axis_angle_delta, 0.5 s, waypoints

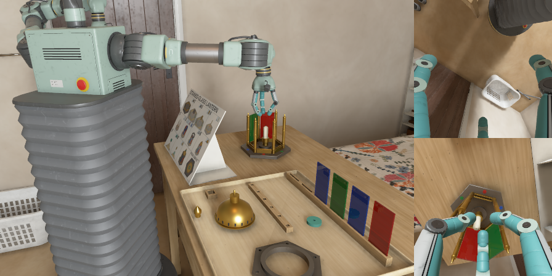R 374 -575 980, -2 -4 -100, 19 98 -5, 26, tips 0 -21 147, 18 10 147, -18 11 147. L 409 188 1205, 0 0 -100, -98 -22 0, 142, tips 0 82 147, 71 -41 147, -71 -41 147. Base. Camera -936 -790 1371, 88 31 -35, 32 -95 -4

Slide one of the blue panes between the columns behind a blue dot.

right position: -17.2 -11.5 -0.8; rotation: 0.07 0.02 1.00 22.7; gripper: 2.6; thumb: 0.0 0.0 0.0; index: 0.0 0.0 0.0; middle: 0.0 0.0 0.0
left position: 0.0 0.0 0.0
base: 0.0 0.0 0.0
